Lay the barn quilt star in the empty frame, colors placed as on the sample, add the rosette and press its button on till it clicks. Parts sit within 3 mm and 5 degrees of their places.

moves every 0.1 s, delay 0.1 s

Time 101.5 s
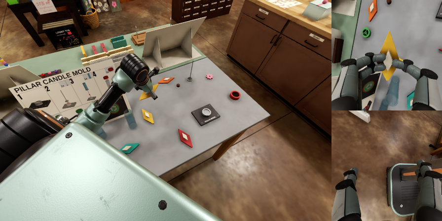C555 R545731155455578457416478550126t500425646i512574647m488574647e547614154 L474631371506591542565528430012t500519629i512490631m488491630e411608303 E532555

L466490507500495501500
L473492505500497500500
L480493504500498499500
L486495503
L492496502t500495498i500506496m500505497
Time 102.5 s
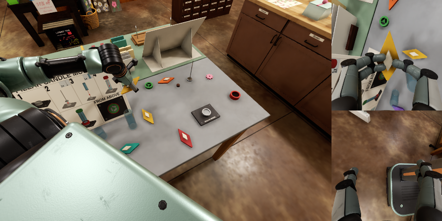C555 R545731155455578457416478550126t500425646i512574647m488574647e547614155 L457626375502590543570529435012t500519629i512490631m488491631e387563312 E532555

hold
L501499499500500500500
hold
hold
L500499500
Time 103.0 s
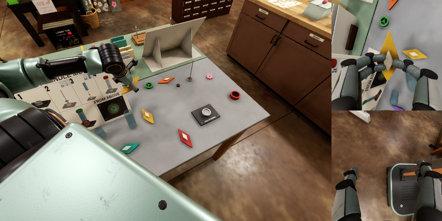C555 R545731155455578457416478550126t500425646i512574647m488574647e547614155 L457626375502591542570529435012t500520629i512490631m488491631e387565311 E532555

hold
B495500506
B485499518
B471497534
B459495548
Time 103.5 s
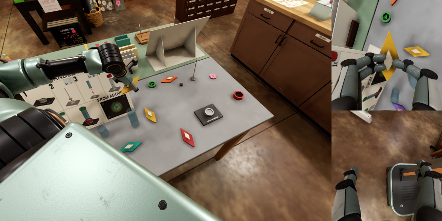C555 R545730154455578457416478550126t500425646i512574647m488574647e545614152 L457627374502591542570529435012t500520629i512490631m488491631e386565309 E532555

B448494561
B441493570
B438492574
B437491576
B438491575
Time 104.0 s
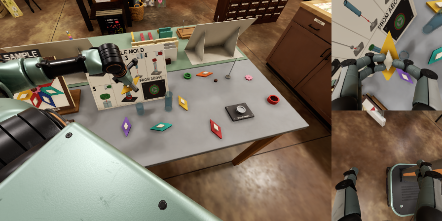C555 R546730155455578457416479550126t500425646i512574647m488574647e547614154 L458627375502591542570529435012t500520629i512490631m488491631e388565311 E532555

B445492567
B453494557
B461496547
B474498532
B488499516
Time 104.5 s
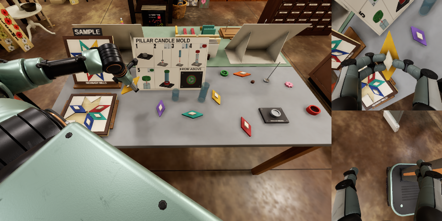C555 R546731156455579458416478550126t500425646i512574647m488574647e548614156 L458626375502590543570529435012t500520629i512490631m488491631e388565313 E532555

hold
hold
hold
hold
hold
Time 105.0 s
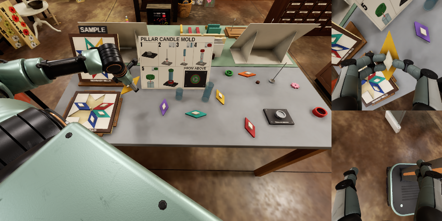C555 R545731155455578457416478550126t500425646i512574647m488574647e546614154 L457627375502591542570529435012t500520629i512490631m488491631e387565311 E532555

hold
hold
hold
L498501507
L493503515500499500500
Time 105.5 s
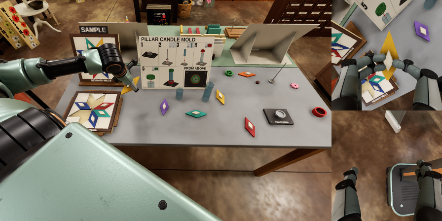C555 R545731155455578457416478550126t500425646i512574647m488574647e546614155 L457627376502591542570529435012t500520629i512490631m488491631e387566311 E532555

L487506526500498499500
L482508536501497499500
L476511545501495499500
L470514549502494500500t500495498i500506497
L462517544503492501500t500494497i500506496m500505497
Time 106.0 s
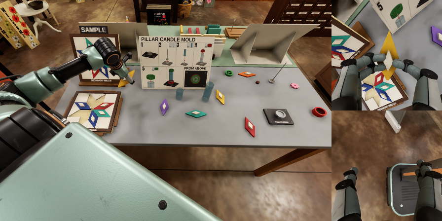C555 R545731155455578457416478550126t500425646i512574647m488574647e547614155 L447632395501590543575528440012t500520629i512490631m488491631e394583310 E532555

L454519534504490502500t500493497i500507496
L446519514501489503500
L443517494497489503500
L445514478488490502500
L450514469480490501500
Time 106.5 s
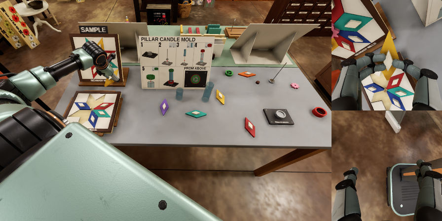C555 R546731155455578457416479550126t500425646i512574647m488574647e547614155 L420642400490592537583528453011t500519629i512490631m488491631e388572310 E532555

L455518468474490500500
L464524472473491498500
L476531479475493497500
L487535487480494498500
L498534493487496499500
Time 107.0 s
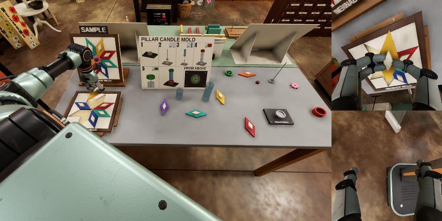C555 R546731155455578457416479550126t500425646i512574647m488574647e547614155 L403656387491599495591507458011t500519629i512490631m488491631e397586312 E532555

L502529496493497500500
L503519498
L502510498t500495498i500506496
Lt500496499m500504498
hold
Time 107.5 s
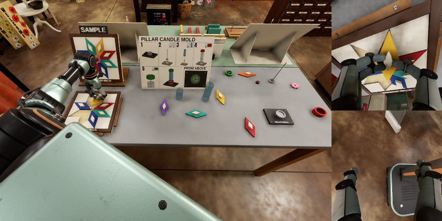C555 R545731155455578457416478550126t500425646i512574647m488574647e547614155 L403665386491599488592504460011t500519629i512490631m488491631e404593314 E532555

hold
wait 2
L501498500
hold
L502499499
L501499499
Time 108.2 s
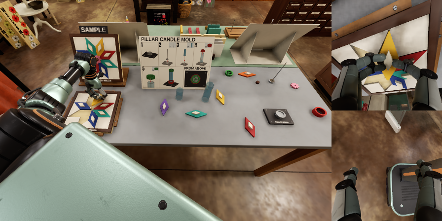C555 R545731155455578457416478550126t500425646i512574647m488574647e547614155 L403665386491599489592504460011t500519630i512490631m488492631e405593314 E532555

hold
hold
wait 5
L500499499500501499500
L498500498500503499500
L497502498500504499500
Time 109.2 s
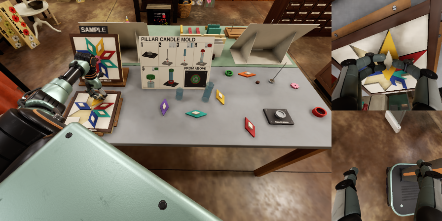C555 R545731155455578457416478550126t500425646i512574647m488574647e547614155 L403665386491599489591503459011t500519630i512490631m488492631e404593314 E532555

L498503499
L500504499
L501504500
L501504500501501500500
L501503500503501499500
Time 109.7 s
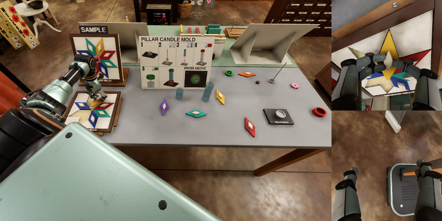C555 R545731155455578457416478550126t500425646i512574647m488574647e547614155 L402668386492599489590503456011t500519630i512490631m488492631e405594314 E532555

L500503500505500498500
L500503499506499497500
L500504498507500497500
L500504499507500497500
L501503499505500498500
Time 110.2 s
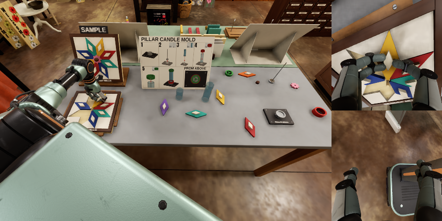C555 R545731155455578457416478550126t500425646i512574647m488574647e547614155 L402670386496600500590503457012t500519630i512490631m488492631e399592309 E532555

L501501499
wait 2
Lt500498499i500503498m500502499
Lt500499500i500501500m500501500
L501499499t500501500i500499500m500499500
Lt500503500i500497500m500497500
Lt500504500i500496500m500496500
Lt500506501i500491500m500490500
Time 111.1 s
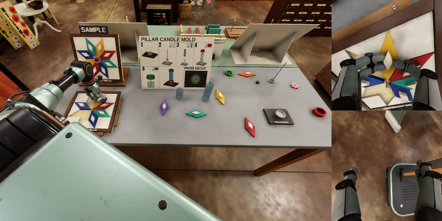C555 R545731155455578457416478550126t500425646i512574647m488574647e547614155 L402671386497600501590503457015t500521629i512488631m488490631e398591309 E532555

Lt500505501i500493500
hold
hold
Lt500501500
hold
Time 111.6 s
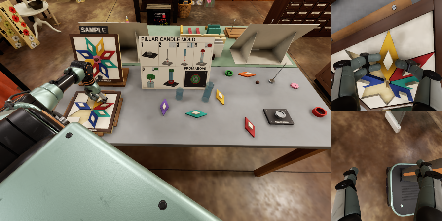C555 R545731155455578457416478550126t500425646i512574647m488574647e547614155 L402671386497600501590503457028t500526629i512481631m488480631e398591309 E532555

hold
L501497500
L501494500t500499500
L500487500t500502500i500496499m500496499
L500478499t500499500
L505469499503502501500
L517466497506505502500
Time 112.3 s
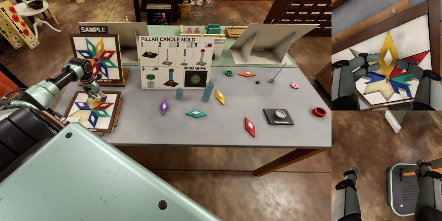C555 R545731155455578457416479550126t500425646i512574647m488574647e547614154 L402664386497600502590504457032t500526629i512478630m488477630e393584308 E532555

L531471493511507504500
L545483490515509505500
L556495487517511503500
L563500487516513502500
L562500489512514501500
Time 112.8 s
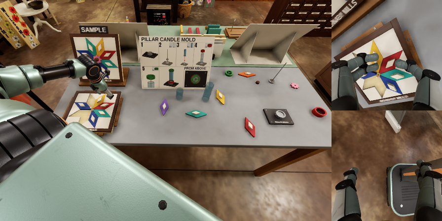C555 R545731155455578457416478550126t500425646i512574647m488574647e547614155 L422655383492596526581522446031t500525629i512477630m488476630e386568308 E532555

L561499492507514499500
L560499492502514499500
L563500491500515500500
L565500490500517500500
L565499490500517500500
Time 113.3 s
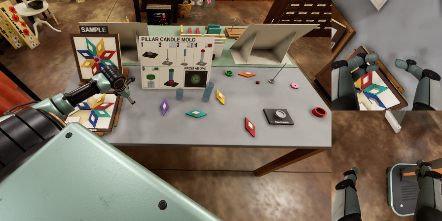C555 R546731155455578457416479550126t500425646i512574647m488574647e547614155 L455655378500594535565526429031t500525629i512477630m488476630e404606298 E532555

L565499490500517500500
L565499489500517500500
L565500489500517500500
L564500490500517500500
L564500490500517500500
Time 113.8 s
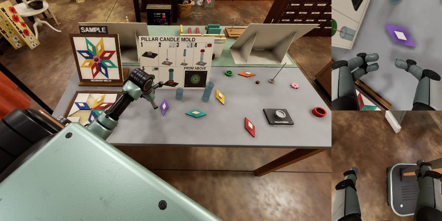C555 R545731155455578457416478550126t500425646i512574647m488574647e546614155 L488655373511594533541526412031t500525629i512477630m488476630e440625293 E532555

L565499490501517500500
L565500490499516501500
L564499491493514505500
L560499492488512508500
L556499493485511510500
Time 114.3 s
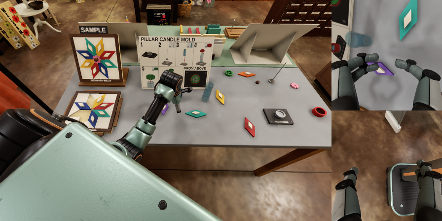C555 R545731155455578457416478550126t500425646i512574647m488574647e546614155 L521655369515596523514521403031t500525629i512477630m488476630e476623292 E532555

L547502494485510510500
L536508495488507509500
L526517496492506507500
L515524497495505504500
L505523498498503502500
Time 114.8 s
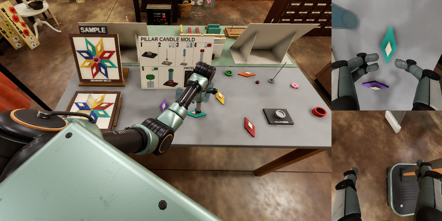C555 R545731155455578457416478550126t500425646i512574647m488574647e546614155 L541661365501600501497501400031t500525629i512477630m488476630e492609302 E532555

L499516499
L499508500
hold
hold
hold
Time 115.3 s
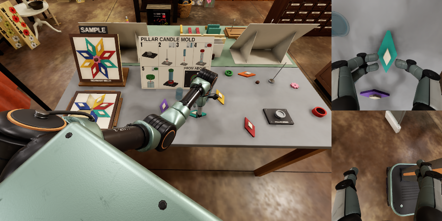C555 R545731155455578457416478550126t500425646i512574647m488574647e546614155 L542667365500600500496500400031t500525629i512477630m488476630e493609303 E532555

hold
hold
L497499499
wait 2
L499500500
hold
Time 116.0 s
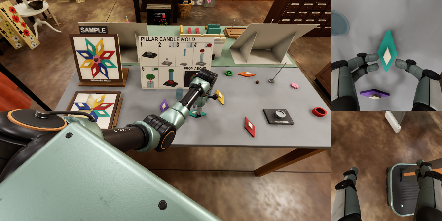C555 R545731155455578457416478550126t500425646i512574647m488574647e546614155 L542667365500600500496500400031t500525629i512477630m488476630e492609303 E532555

hold
L498504499
L497509499
L497513499
L498513499
